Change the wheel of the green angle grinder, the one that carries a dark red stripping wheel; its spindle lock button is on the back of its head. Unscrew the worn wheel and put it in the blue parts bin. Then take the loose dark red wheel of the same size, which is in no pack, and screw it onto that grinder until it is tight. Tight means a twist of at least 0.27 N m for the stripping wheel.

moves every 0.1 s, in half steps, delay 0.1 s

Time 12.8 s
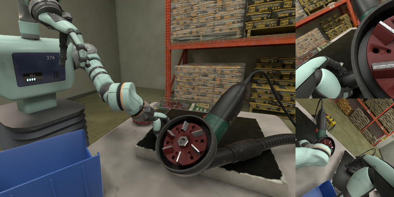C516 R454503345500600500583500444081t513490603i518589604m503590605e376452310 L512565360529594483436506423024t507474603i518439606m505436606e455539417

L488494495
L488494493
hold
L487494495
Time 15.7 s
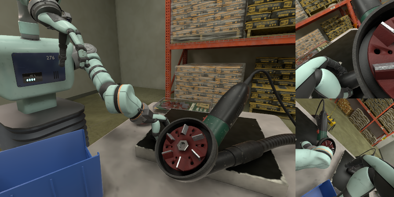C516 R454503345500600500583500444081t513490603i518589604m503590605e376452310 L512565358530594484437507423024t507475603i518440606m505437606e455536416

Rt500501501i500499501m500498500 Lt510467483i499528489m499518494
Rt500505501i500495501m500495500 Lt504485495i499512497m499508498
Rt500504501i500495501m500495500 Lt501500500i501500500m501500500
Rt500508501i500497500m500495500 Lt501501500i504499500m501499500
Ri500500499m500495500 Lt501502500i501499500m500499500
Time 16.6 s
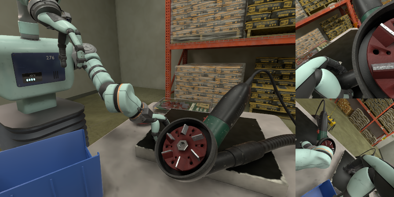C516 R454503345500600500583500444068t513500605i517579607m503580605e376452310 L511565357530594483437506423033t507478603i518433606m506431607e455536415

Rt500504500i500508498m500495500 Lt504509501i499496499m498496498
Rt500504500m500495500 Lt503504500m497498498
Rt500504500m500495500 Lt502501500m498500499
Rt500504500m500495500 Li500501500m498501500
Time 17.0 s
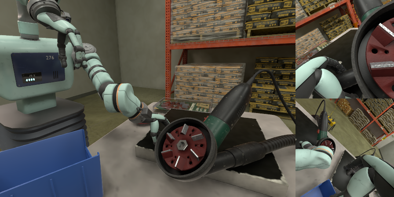C516 R454502344500600500583500444062t513505605i517584606m504574605e376452310 L511565357529594483437506423052t511490604i518427605m504424605e455536415

Rt500504500m500495500 Lm499502500
Rt500504500m500495500 Li500502500m499503500
Rm500495500 Lm500504500
Rt500503500m500495500 Li500503501
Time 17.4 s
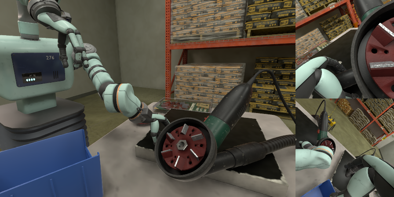C516 R454503344500600500583500444056t513509605i517587605m504568605e377452310 L511565357529594483437506423052t512490604i518427605m502424604e455536415

Rt500503500m500495500 Lm501504501
Rt500503500m500495500 Li500503501m501504501
Rt500503500m500495500 Lm500505500
Rt500503500m500495500 Li499503500
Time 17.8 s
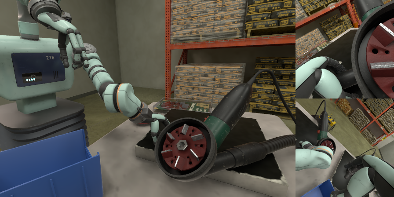C516 R454503345500600500583500444050t513512605i517587605m504562605e377452310 L511565357529594483437506423051t512490604i518428606m503425605e455536415

Rt500503500m500495500 L496498502
Rt500503500m500495500 Lm500504500
Rt500503500m500495500 Lm500504500
Rt500503500m500495500
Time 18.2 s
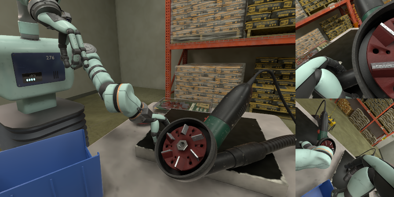C516 R454503345500600500583500444044t513515605i517587605m504556605e377452310 L511565357530594484437506423050t512490604i517429606m503426605e455536415

Rt500503500m500495500 Lm500505500
Rt500504500m500495500 Li500503499
Rm500495500
Rt500504500m500495500
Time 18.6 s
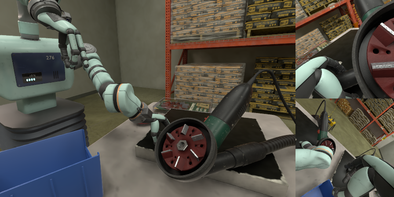C516 R454503345500600500583500444037t513518605i517587605m504550605e377452310 L511565358530594484437506423050t512490604i517429606m503426605e455536415

Rt500504500m500495500
Rt500504500m500495500 Li500502500
Rt499504500
Rt499504500
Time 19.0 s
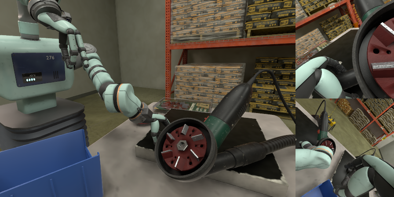C516 R454503345500600500583500444029t513524605i517587605m504543606e376452310 L511565358529594484437506423049t512490604i518430605m503427605e455536415

Rt500504500 Lm501504499
Rt500505500
Rt500505500 Li500502501
Rt500505500
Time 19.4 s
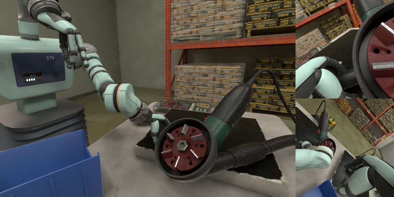C516 R454503345500600500583500444024t513528605i517587605m504542606e376452310 L511565358529594484437506423049t512490604i518430605m504427605e455536415

Rt500505500
Rt500505500 Lm499503500
Rt500503499i500498501
Rt501515494i500489503m500495497
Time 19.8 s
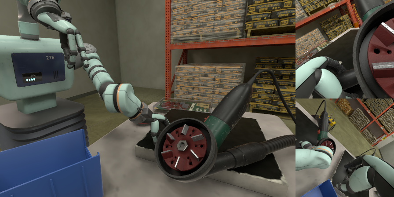C516 R454502345500600500583500444018t513533605i517587605m504542606e376452310 L511565358529594483437506423049t512490604i518430606m504427605e455536415

Rt500502499i500497500m500500499
Rt499500501i500499500 Li499501499
Rt499496502m500501501
Ri500503498
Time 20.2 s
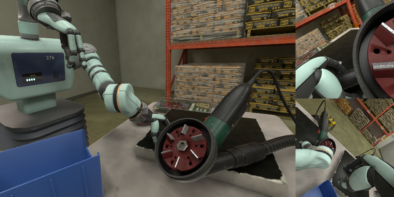C516 R454503345500600500583500444008t514540603i517580607m504541605e376452310 L511565357529594483437506423049t512490604i518430606m504427605e455536415

Ri500503498 Li500501500
Ri500503498
Rt499500500i500504499
Rt501516493i500495501m500495497 Lm499504500
Rt504530481i500483501m501489493
Rt499496501i501508498m500501500
Ri501509497
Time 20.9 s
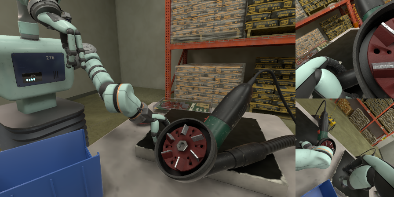C516 R454503344500600500583500444000t515551598i517573608m504537603e376452310 L511565357529594483437506423049t512490604i518429605m503427605e455536415

Ri500510497
L492492502498508501500
Ri500497500 L487486500497516504500
Ri500496500 L486476503499524503500i500502500
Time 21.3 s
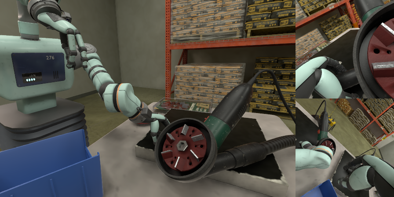C516 R454503344500600500583500444008t514540603i518581605m503540605e377452310 L511565357529594482435506424050t512490604i518429605m503426606e455537416

Ri500495500 L486462507500532500500
L482440518500528500500i500503500
Ri500496500 L484422530500518500500m500504499
Ri500496500 L498426550503516501500m501500500e507510519
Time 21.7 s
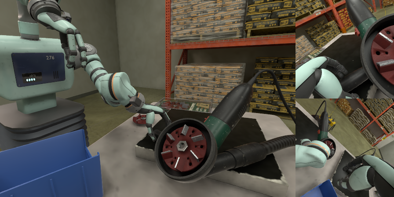C516 R454502345500600500583500444007t514538604i518576605m503541605e376452310 L508557359524594477421505439047t512490604i518431605m503430605e456542422

Ri500496500 L517444572507518501500e523512538
Ri500496500 L533462584510520502500m501500500e532516551
Ri500495500 L538472591511524504500m500501500e537514562
Ri500495500 L539476592511526504500e538508568
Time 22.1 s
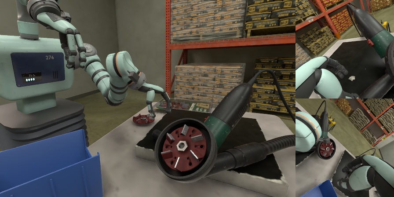C516 R454503344500600500583500444006t514538604i517572605m503541605e377452310 L509545370520595477414505449047t512490604i518431605m504430605e459546429

Ri500495500 L538476591511524504500e540502572
Ri500495500 L538478591511524504500
Ri500495500 L540476590511524504500
Ri500495500 L539476588510524502500
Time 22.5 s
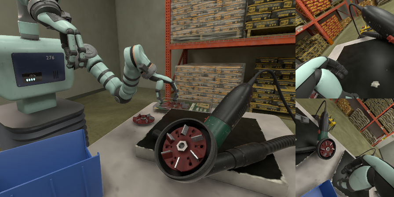C516 R454503345500600500583500444003t514538604i517565605m503541605e377452310 L519540392512597481405506469046t512490604i518431605m503431605e467548445

Ri500494500 L539478588510526502500e535482585
Ri500494500 L537476589511526504500e533476586
Ri500494500 L537476589511524504500e526474581
Ri500494500 L537476589510524502500
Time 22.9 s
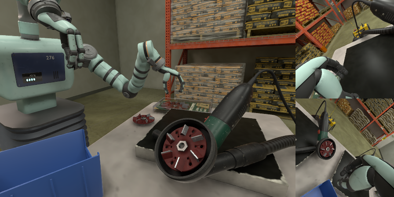C516 R454502345500600500583500444000t514538604i517558606m503541605e377452310 L528536412507599487401506489046t512490604i518431605m503431605e474545462

Ri500494500 L537476589511526504500
Ri500494499 L536476587511526504500
Ri500494499 L538476586508524503500
Ri500495500 L533478577508522503500
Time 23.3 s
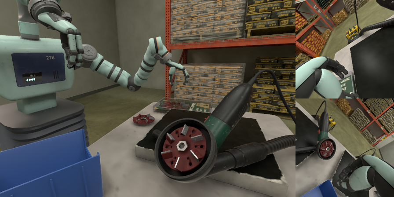C516 R454502345500600500583500444000t514538604i517551605m503541605e377452310 L536532432503600494400503509046t512490604i518431605m503431605e477539479

L526482567508518503500
Ri500496500 L518486551507514501500
Rt499500500i500494500 L513488536504510500500
Rt499504499i500497499m500499500 L507490519502506499500
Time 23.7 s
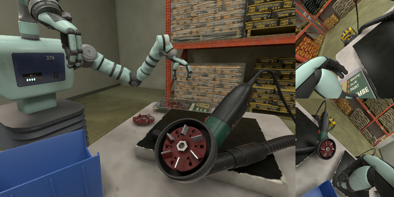C516 R454502345500600500583500444000t514537604i517547606m503541605e377452310 L543529447500600499403500523046t512490604i518431605m503431605e478534487

Ri500497499 L501494506502502499500
hold
hold
Rt500503499
